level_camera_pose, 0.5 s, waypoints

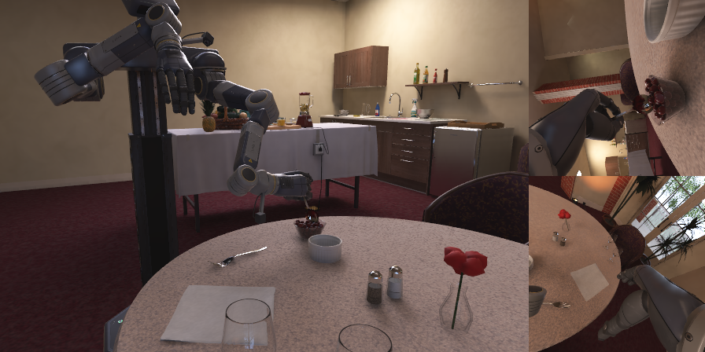R -186 12 848, 0 100 0, 39 0 -92, 96, tips 15 -12 123, 21 106 124, 4 106 125, -13 107 122, -28 104 102. L 113 290 1088, 32 47 83, -94 23 23, 0, tips 21 -49 120, 21 -57 123, 8 -33 96, -11 -44 110, -28 -83 109. Camera 409, 0 20 98, 100 1 0
R454503462500600500539500408096t500500500i500500500m500500500r500500500l500500500 L528572522532547583406523523000t500500500i500500500m500500500r500500500l500500500

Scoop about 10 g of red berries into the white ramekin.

L530575525525568569403516519000t498491496i499515493m497490511r501508495
